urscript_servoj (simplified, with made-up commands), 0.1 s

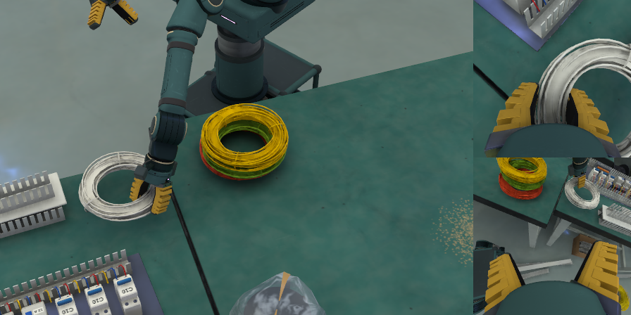R joints -12 31 -11 129 91 29 0, 491 -32 219, 31 69 -66, 93 -8 35, 87. L joints 0 77 -51 52 60 32 135, 781 383 67, 50 6 -86, 10 -99 -1, 39. Torso joints 131. Camera 1498 1326 1443, -51 -47 -72, -67 74 -1
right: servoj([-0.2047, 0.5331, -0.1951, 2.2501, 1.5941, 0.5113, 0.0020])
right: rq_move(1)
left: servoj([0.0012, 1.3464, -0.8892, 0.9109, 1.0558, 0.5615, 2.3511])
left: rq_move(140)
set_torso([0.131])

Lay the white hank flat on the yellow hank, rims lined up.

right: servoj([-0.2043, 0.5317, -0.1951, 2.2524, 1.5966, 0.5113, -0.0017])
left: servoj([-0.0889, 1.2383, -0.9523, 1.0607, 1.0847, 0.5837, 2.3502])
left: rq_move(169)
